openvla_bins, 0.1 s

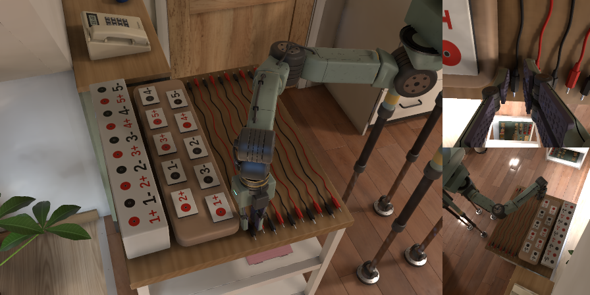R 70 175 1043, -1 73 68, 93 -25 27, 18. Base. Camera 920, 4 -66 -75

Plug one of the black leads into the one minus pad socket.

128 129 129 128 128 128 39 128 128 128
